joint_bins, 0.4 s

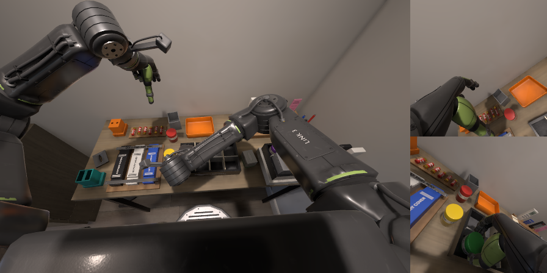R joints 77 -1 -110 113 41 -103 127, 333 60 79, 0 -3 -100, 99 -16 1, 48, tips 15 12 125, 25 75 125, 7 76 126, -10 43 56, -22 42 51. L joints 87 41 -66 112 61 -97 63, 502 149 326, 0 0 -100, -100 0 0, 96, tips 15 12 123, 23 -106 124, 6 -106 125, -10 -40 67, -21 -39 59. Torso joints 463. Base. Head -3 56. Camera 95 -2 620, 56 -3 -83, -6 -100 0

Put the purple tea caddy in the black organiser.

138 157 140 148 137 120 130 178 128 124 128 128 137 128 128 136 128 128 126 134 128 127 131 128 127 128 128 128 128 128 255 128 128 128 128 128 128 128 128 128 128 128 128 128 128 128 128 128 128 128 128 128
